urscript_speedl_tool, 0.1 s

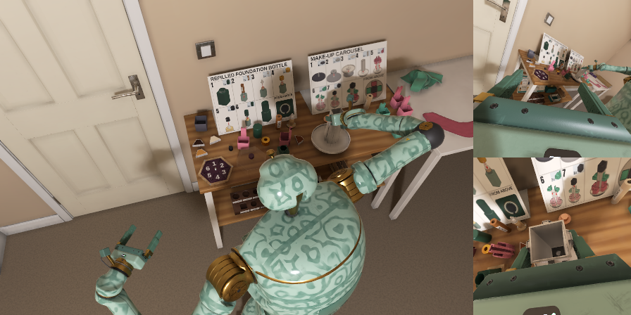R 394 1161 1068, -15 69 71, 98 0 20, 65. L -364 1076 488, 37 7 93, 89 -31 -33, 110. Base. Camera 1338, -4 80 59, 100 5 0

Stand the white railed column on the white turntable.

speedl(in_tool([-0.018, 0.002, -0.091, 0.00, 0.00, 0.00]), a=5) # right
rq_move(61) # right
speedl(in_tool([0.000, 0.000, 0.000, 0.00, 0.00, 0.00]), a=5) # left
rq_move(0) # left
set_base([0.000, 0.000, 0.00])
